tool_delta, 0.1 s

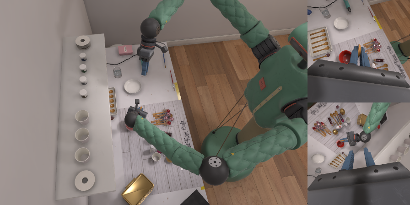R -23 888 696, -11 88 -47, -21 -48 -85, 31. L -53 1254 681, 17 71 69, 93 11 -35, 7. Camera 2304, 2 86 50, 100 -2 0

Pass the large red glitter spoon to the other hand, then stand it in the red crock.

R500502501 L499499498500500500493
